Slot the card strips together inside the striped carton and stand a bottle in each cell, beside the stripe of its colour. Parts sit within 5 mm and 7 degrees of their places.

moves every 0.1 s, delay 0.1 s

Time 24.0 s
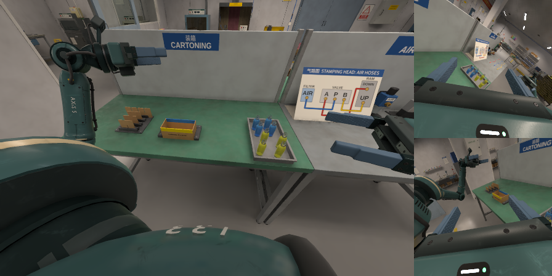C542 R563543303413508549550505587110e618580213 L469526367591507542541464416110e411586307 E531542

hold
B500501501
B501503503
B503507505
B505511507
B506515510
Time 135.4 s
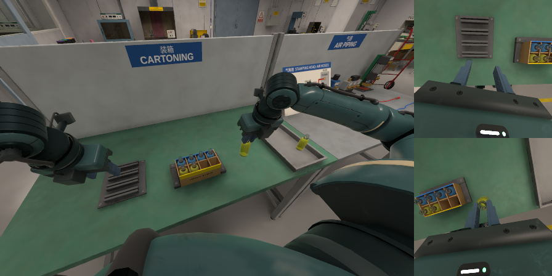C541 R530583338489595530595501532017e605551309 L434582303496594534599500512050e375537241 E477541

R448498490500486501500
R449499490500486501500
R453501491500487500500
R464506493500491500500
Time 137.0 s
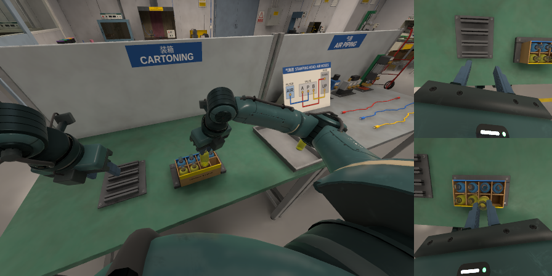C541 R498591332481594527583500556017e581561323 L434582303496594534599500512050e375537241 E477541

R500521500
R500523500
R500524500
R500521500
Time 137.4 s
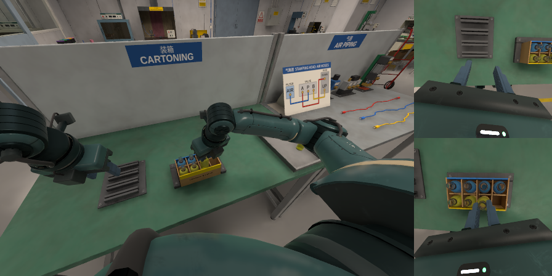C541 R498600332481594527583501556017e582565321 L434582303496594534599500512050e375537241 E477541

R501516500
R500509500
R500505500
hold
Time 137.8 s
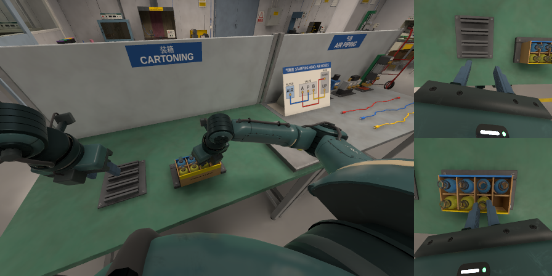C541 R498605332481594527583501556017e583567320 L434582303496594534599500512050e375537241 E477541

hold
hold
R500500500500500500512
hold
hold
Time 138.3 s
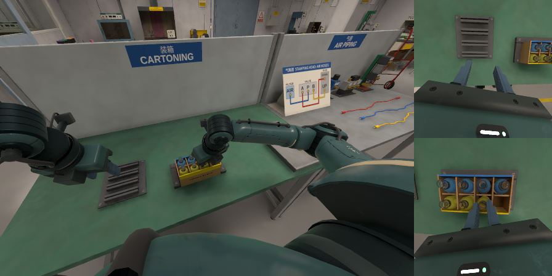C541 R498605332481594527583501556026e583567320 L434582303496594534599500512050e375537241 E477541

hold
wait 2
R500494500
R501487501
R505479502500501500500
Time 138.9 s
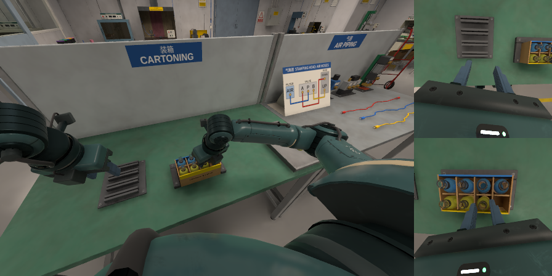C541 R498604332481594527583501556029e583566320 L434582303496594534599500512050e375537241 E477541

R513474504500503500500
R527476508500507500500
R540482513501511500500
R547490516501514500500
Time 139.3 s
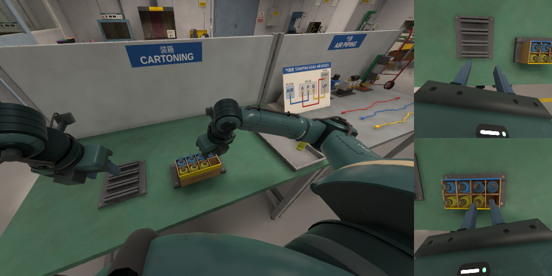C541 R507594335483594529587500550029e592559317 L434582303496594534599500512050e375537241 E477541

R549497516500514500500
R551499516500514500500
R551499516500514500500
R551500516500514500500
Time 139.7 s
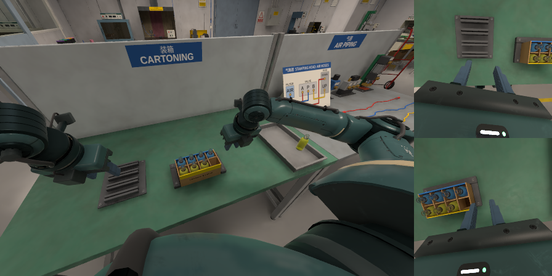C541 R529592342489594532595501530029e609552305 L434582303496594534599500512050e375537241 E477541

R551500517501514500500
R551500517501514500500
R551499516500515499500
R551499516500515499500
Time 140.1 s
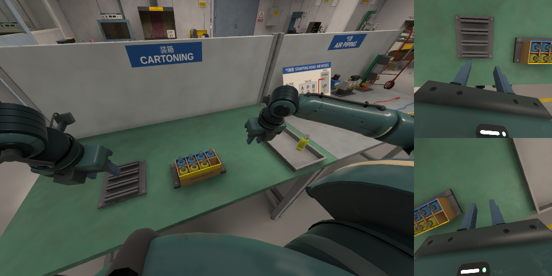C541 R551592349496594534600501509029e620543291 L434582303496594534599500512050e375537241 E477541

R551500516500514500500
R551500516501514500500
R551500516501514500500
R551500516500514499500
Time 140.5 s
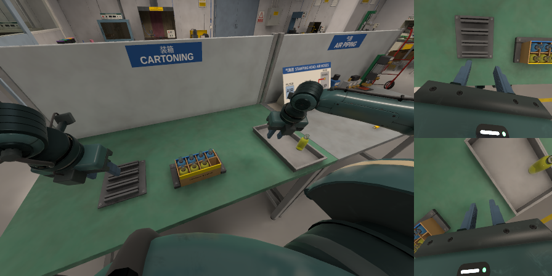C541 R574592356504594535599501487029e624535281 L434582303496594534599500512050e375537241 E477541

R551499516500514499500
R550500516501514500500
R550501515501514500500
R549503515500514499500
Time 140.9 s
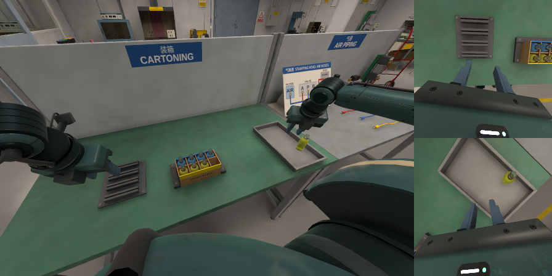C541 R596592363511594533594501467029e625532278 L434582303496594534599500512050e375537241 E477541

R545506514500512499500
R534511511501508499500
R522513507501504500500
R510511503500502500500
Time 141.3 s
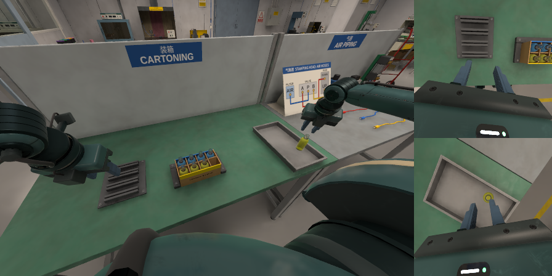C541 R613596368517593531588500453029e625533279 L434582303496594534599500512050e375537241 E477541

R503508501
hold
R500502500
hold
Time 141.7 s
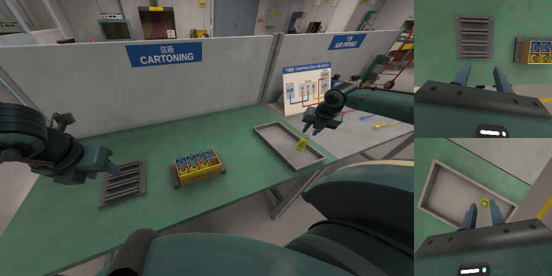C541 R615599369517594531587500452029e625533279 L434582303496594534599500512050e375537241 E477541

hold
R499500500
hold
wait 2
R500505499
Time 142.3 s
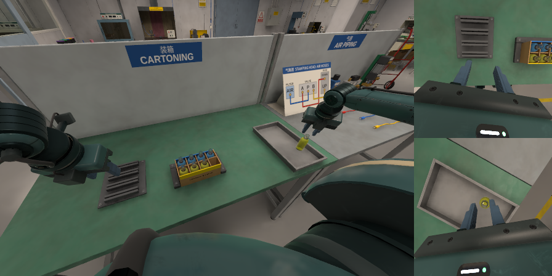C541 R615599369517593531588500452029e625533280 L434582303496594534599500512050e375537241 E477541

R500511498
R501514498
R500514499501500500500
R500510500
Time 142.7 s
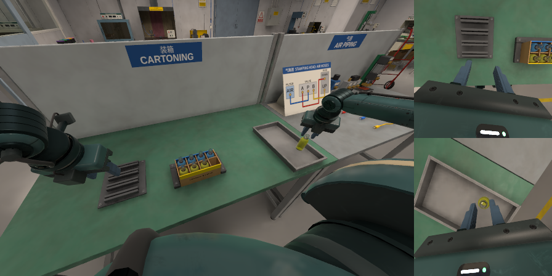C541 R615604368517593532587500452029e624534280 L434582303496594534599500512050e375537241 E477541

R500506500
hold
R500501500
R500500500500500500471
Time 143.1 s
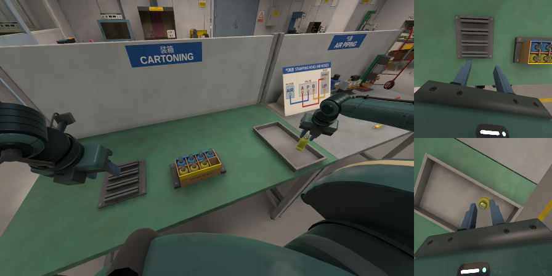C541 R615606368517593532588500452029e624534280 L434582303496594534599500512050e375537241 E477541

hold
hold
hold
hold
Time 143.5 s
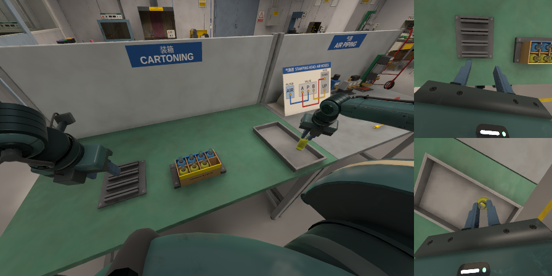C541 R615606368517593532588500452017e624534280 L434582303496594534599500512050e375537241 E477541

hold
R500493500
R499485500
R497474499500498500500e502498494
R492467497500495500500e503499491
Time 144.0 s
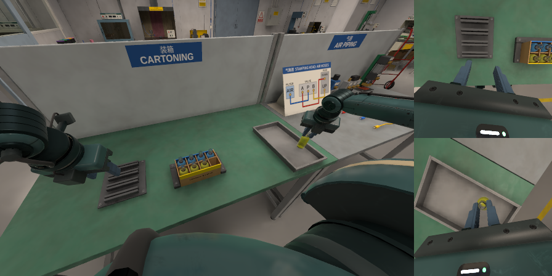C541 R614600368517593532588500453017e625533279 L434582303496594534599500512050e375537241 E477541

R480467494500491500500e502497493
R467474490499489499500
R456483487499487500500
R450490485500486500500
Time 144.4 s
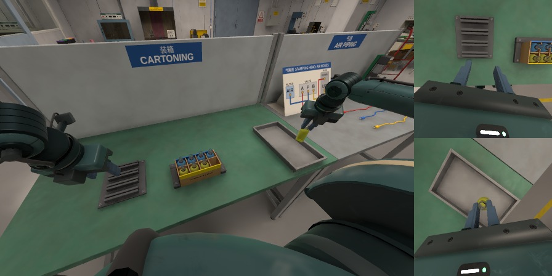C541 R601588364512593534594499467017e625532276 L434582303496594534599500512050e375537241 E477541

R448494484500486500500
R448496484500486500500
R448498484500486501500
R447497484500486501500
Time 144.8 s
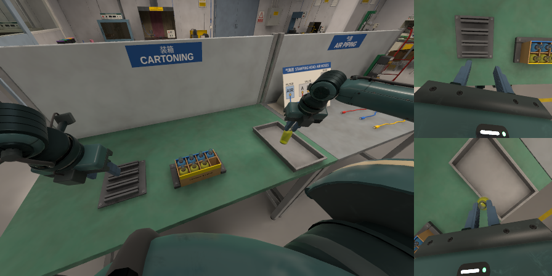C541 R578586357505593536599499488017e625534279 L434582303496594534599500512050e375537241 E477541

R447497484499486500500
R447497484499486500500
R447497484500486500500
R448496484500486500500
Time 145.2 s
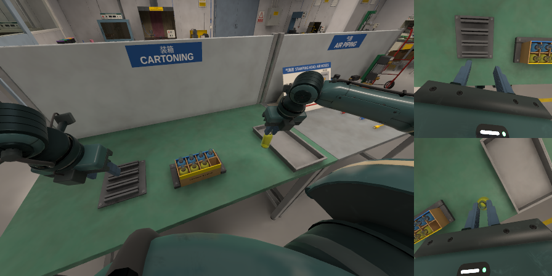C541 R555584350497593536600499509017e620541290 L434582303496594534599500512050e375537241 E477541

R448497484500486500500e478520534
R448497484500486501500
R447497483500486501500
R447497483499486500500
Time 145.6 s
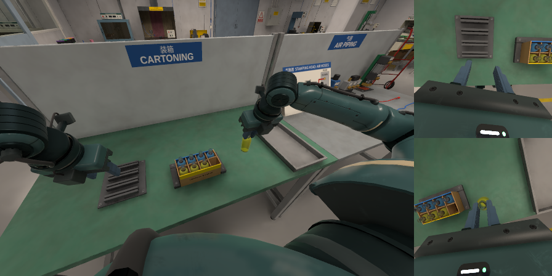C541 R532583343489593535595500530017e609550305 L434582303496594534599500512050e375537241 E477541

R448499484499487500500
R451502485500488500500
R462505488500491500500
R473507491500495500500
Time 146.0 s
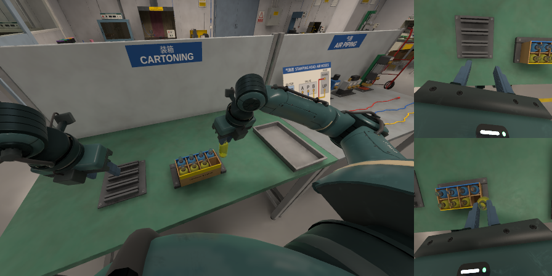C541 R512583336484593532589499546017e592556318 L434582303496594534599500512050e375537241 E477541

R485508495500498501500
R494507498
R499505500
hold
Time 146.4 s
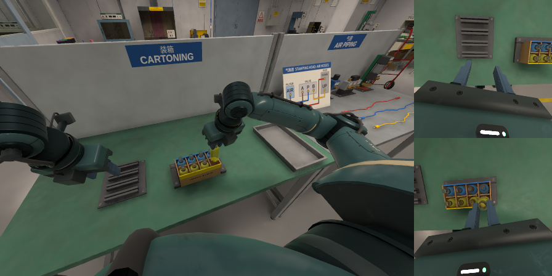C541 R507586335483593532588500548017e589559320 L434582303496594534599500512050e375537241 E477541

hold
hold
R500504501
R500509501499500501500
R500512501
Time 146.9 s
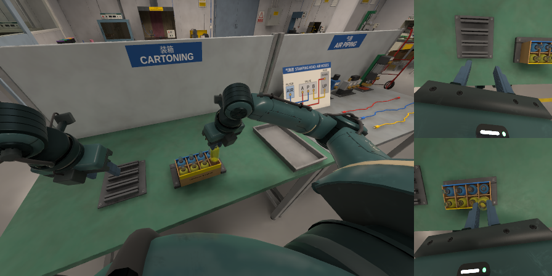C541 R507587335483593532588500548017e590559319 L434582303496594534599500512050e375537241 E477541

R500513501
R500516500
R500519499
R500522500
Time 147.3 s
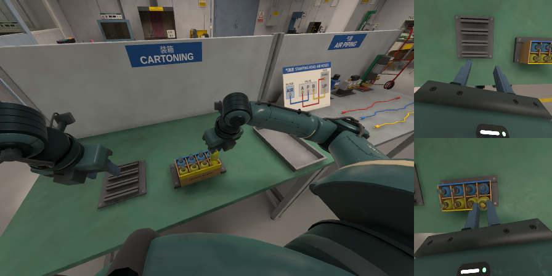C541 R508594335482593531588501548017e591562317 L434582303496594534599500512050e375537241 E477541

R500525500
R500522500
R500516500
R500510500
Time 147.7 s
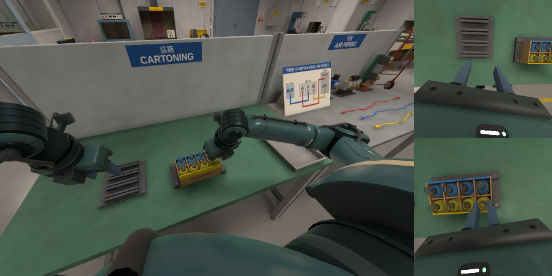C541 R507604335482593531588501548017e592565315 L434582303496594534599500512050e375537241 E477541

R500506500
hold
hold
R500500500500500500500
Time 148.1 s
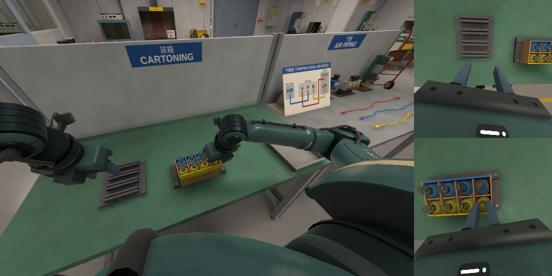C541 R507605335482593531588501548017e592566315 L434582303496594534599500512050e375537241 E477541

hold
hold
hold
R500500500500500500512
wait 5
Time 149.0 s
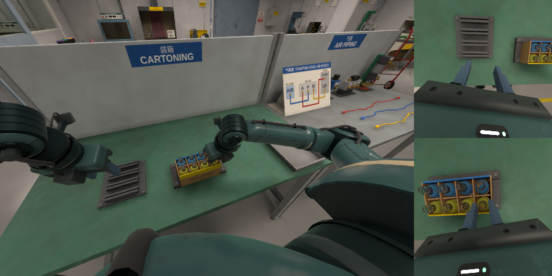C541 R507605335482593531588501548029e592566315 L434582303496594534599500512050e375537241 E477541

hold
hold
R500495500499500500500
R501487500499500500521
R506474500500504500500
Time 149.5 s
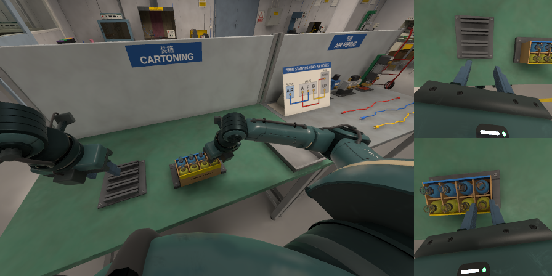C541 R508603335482593531588502548029e592565315 L434582303496594534599500512050e375537241 E477541

R513463500500508499500
R527461500500512499500
R540465499500515499500
R549472499499516499500
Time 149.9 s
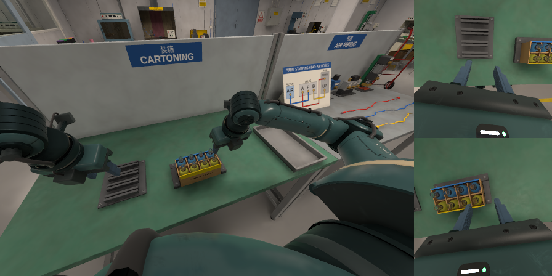C541 R519587335488593533595501532050e598557314 L434582303496594534599500512050e375537241 E477541

R552478499499516499500
R552483499499515499500
R548486499500514499500
R538489499500511500500
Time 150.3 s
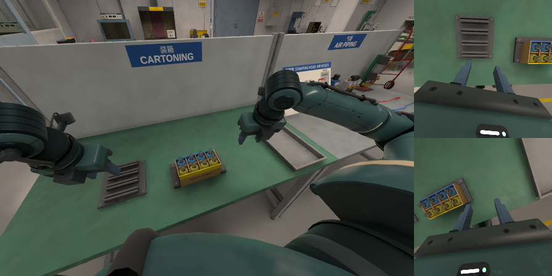C541 R541579335497594534600500510050e614546299 L434582303496594534599500512050e375537241 E477541

R525493499500507500500
R514496500
R507498500
R504499500
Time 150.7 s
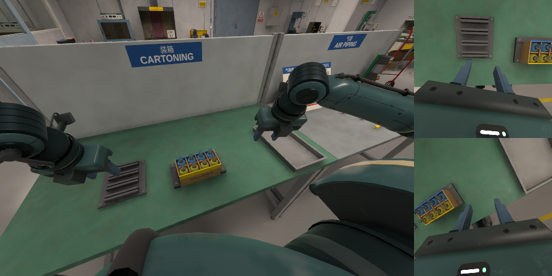C541 R549576335499594534600500504050e619541292 L434582303496594534599500512050e375537241 E477541

R501500500
R500500501500501500500
hold
hold
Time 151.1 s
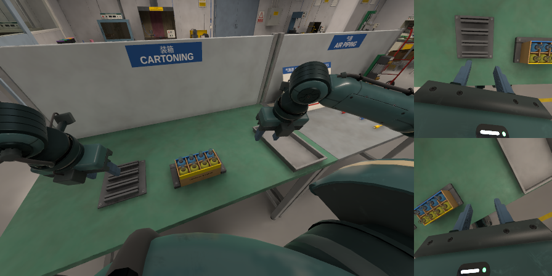C541 R549576335499594534600500503050e619541292 L434582303496594534599500512050e375537241 E477541

hold
hold
hold
hold
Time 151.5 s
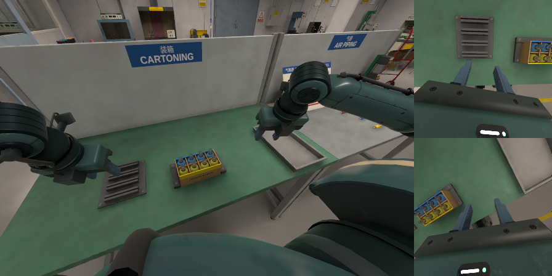C541 R549576335499594534600500503050e619541292 L434582303496594534599500512050e375537241 E477541

hold
hold
hold
hold
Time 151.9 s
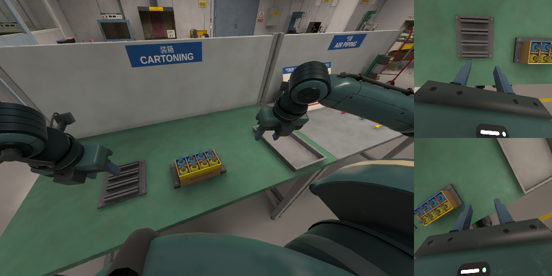C541 R549576335499594534600500503050e619541292 L434582303496594534599500512050e375537241 E477541

done
